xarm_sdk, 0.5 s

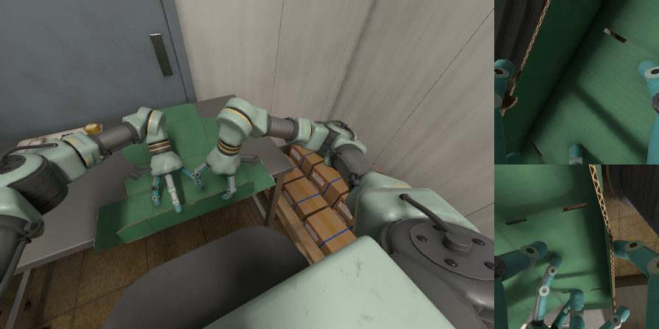R 431 -84 75, 9 31 -95, -71 69 16, 77, tips 0 -45 147, 42 26 147, -38 23 147. L 452 38 41, -60 1 -80, 41 87 -29, 142, tips 0 81 147, 71 -41 147, -71 -42 146. Base. Camera 93 -34 529, 61 -28 -74, -42 -91 0
right.set_servo_cartesian([430.7, -83.8, 75.1, 170.4, 16.3, -136.7])
right.set_gripper_position(459)
right.move_thumb(0.0, -45.0, 146.9)
right.move_index(42.2, 25.8, 147.1)
right.move_middle(-38.4, 22.6, 146.7)
left.set_servo_cartesian([451.5, 37.8, 40.6, -159.9, -31.3, 144.0])
left.set_gripper_position(850)
left.move_thumb(0.0, 80.8, 146.9)
left.move_index(70.8, -40.9, 146.9)
left.move_middle(-70.9, -42.3, 146.0)
base.move(0.0, 0.0, 0.0)

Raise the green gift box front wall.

right.set_servo_cartesian([427.1, -104.5, 68.7, 167.0, 13.4, -150.5])
right.set_gripper_position(416)
right.move_thumb(0.0, -45.5, 147.2)
right.move_index(34.7, 18.0, 146.0)
right.move_middle(-38.6, 22.8, 146.7)
left.set_servo_cartesian([439.4, 39.9, 10.7, -175.5, -8.1, 149.0])
left.move_thumb(0.0, 84.0, 146.5)
left.move_index(71.1, -41.1, 146.8)
left.move_middle(-82.4, -33.1, 143.4)
base.move(-0.1, 0.0, 0.0)
